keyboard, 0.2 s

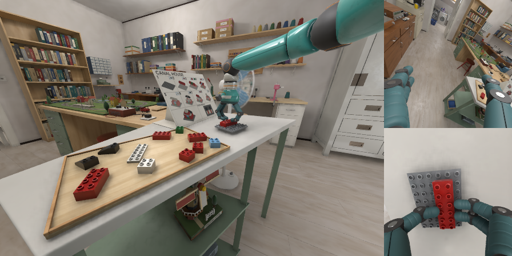R 171 169 584, 3 100 -2, -62 3 78, 23, tips 0 -23 127, 12 18 127, -12 18 128. L -332 -179 -350, -66 37 65, 54 -37 76, 126, tips 0 75 145, 12 -74 147, -12 -74 147. Base. Head -45 19. Camera 201, 0 33 95, 100 0 0

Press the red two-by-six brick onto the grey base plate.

R> f1 i2 j1 x1
